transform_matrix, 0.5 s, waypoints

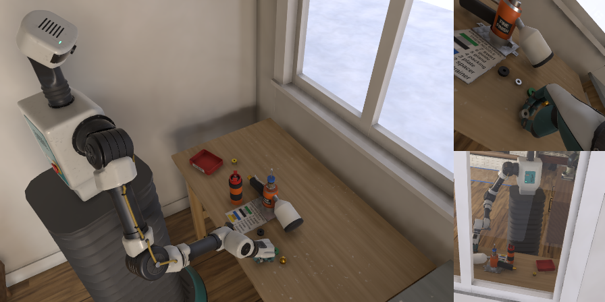R 328 -442 16, 0 0 -100, 97 -25 0, 12, tips 15 32 124, 24 61 126, 6 56 125, -10 41 61, -21 40 55. Base. Camera -225 -914 1213, 49 56 -66, 72 -69 -5
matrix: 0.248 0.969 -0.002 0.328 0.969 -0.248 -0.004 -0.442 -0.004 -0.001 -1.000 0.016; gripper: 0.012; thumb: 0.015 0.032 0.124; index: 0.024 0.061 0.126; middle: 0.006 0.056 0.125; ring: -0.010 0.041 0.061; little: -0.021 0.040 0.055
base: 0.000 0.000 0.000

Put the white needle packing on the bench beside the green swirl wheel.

matrix: 0.248 0.969 -0.002 0.329 0.969 -0.248 -0.004 -0.442 -0.004 -0.001 -1.000 0.016; gripper: 0.000; thumb: 0.016 0.045 0.121; index: 0.023 0.053 0.124; middle: 0.006 0.052 0.124; ring: -0.010 0.042 0.058; little: -0.021 0.041 0.054
